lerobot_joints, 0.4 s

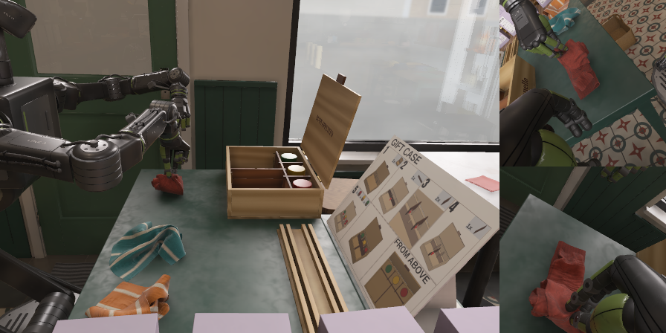R joints 85 20 -81 95 87 -70 -2, 445 40 875, -4 -15 -99, 23 96 -16, 0, tips 14 39 125, 27 48 125, 6 51 127, -10 43 56, -22 42 51. L joints 72 69 -60 92 117 -87 -63, 434 324 905, 0 1 -100, -6 100 1, 34, tips 15 -23 124, 24 -72 126, 6 -72 125, -10 -40 66, -21 -39 60. Torso joints 310. Base. Camera 591 -1037 1347, 9 92 -38, 100 -8 4
{"right_j1.pos": 85.1, "right_j2.pos": 20.0, "right_j3.pos": -80.5, "right_j4.pos": 95.0, "right_j5.pos": 87.4, "right_j6.pos": -70.2, "right_j7.pos": -2.3, "right_grip.pos": 0, "right_thumb_x.pos": 14.2, "right_thumb_y.pos": 38.9, "right_thumb_z.pos": 125.0, "right_index_x.pos": 26.7, "right_index_y.pos": 48.1, "right_index_z.pos": 124.8, "right_middle_x.pos": 6.2, "right_middle_y.pos": 51.2, "right_middle_z.pos": 126.6, "right_ring_x.pos": -10.1, "right_ring_y.pos": 42.6, "right_ring_z.pos": 55.9, "right_little_x.pos": -21.8, "right_little_y.pos": 41.8, "right_little_z.pos": 51.0, "left_j1.pos": 71.9, "left_j2.pos": 68.8, "left_j3.pos": -59.7, "left_j4.pos": 91.9, "left_j5.pos": 116.8, "left_j6.pos": -87.2, "left_j7.pos": -62.9, "left_grip.pos": 35, "left_thumb_x.pos": 15.0, "left_thumb_y.pos": -22.7, "left_thumb_z.pos": 124.5, "left_index_x.pos": 23.8, "left_index_y.pos": -71.6, "left_index_z.pos": 125.8, "left_middle_x.pos": 6.2, "left_middle_y.pos": -71.6, "left_middle_z.pos": 125.5, "left_ring_x.pos": -9.9, "left_ring_y.pos": -40.1, "left_ring_z.pos": 66.2, "left_little_x.pos": -21.5, "left_little_y.pos": -38.8, "left_little_z.pos": 59.6, "t1.pos": 309.9, "forward.pos": 0.0, "left.pos": 0.0, "turn_left.pos": 0.0}

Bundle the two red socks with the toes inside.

{"right_j1.pos": 87.8, "right_j2.pos": 10.9, "right_j3.pos": -81.3, "right_j4.pos": 86.1, "right_j5.pos": 90.1, "right_j6.pos": -75.8, "right_j7.pos": -6.5, "right_grip.pos": 0, "right_thumb_x.pos": 18.2, "right_thumb_y.pos": 71.3, "right_thumb_z.pos": 110.1, "right_index_x.pos": 19.9, "right_index_y.pos": 35.8, "right_index_z.pos": 119.0, "right_middle_x.pos": 4.6, "right_middle_y.pos": 34.3, "right_middle_z.pos": 116.6, "right_ring_x.pos": -10.2, "right_ring_y.pos": 42.8, "right_ring_z.pos": 55.6, "right_little_x.pos": -21.1, "right_little_y.pos": 41.0, "right_little_z.pos": 51.7, "left_j1.pos": 71.9, "left_j2.pos": 68.8, "left_j3.pos": -59.7, "left_j4.pos": 91.9, "left_j5.pos": 116.8, "left_j6.pos": -87.2, "left_j7.pos": -62.8, "left_grip.pos": 36, "left_thumb_x.pos": 15.0, "left_thumb_y.pos": -22.4, "left_thumb_z.pos": 124.5, "left_index_x.pos": 23.7, "left_index_y.pos": -71.9, "left_index_z.pos": 125.6, "left_middle_x.pos": 6.7, "left_middle_y.pos": -71.6, "left_middle_z.pos": 125.4, "left_ring_x.pos": -9.9, "left_ring_y.pos": -40.1, "left_ring_z.pos": 66.5, "left_little_x.pos": -20.9, "left_little_y.pos": -39.0, "left_little_z.pos": 59.3, "t1.pos": 309.9, "forward.pos": 0.0, "left.pos": 0.0, "turn_left.pos": 0.0}
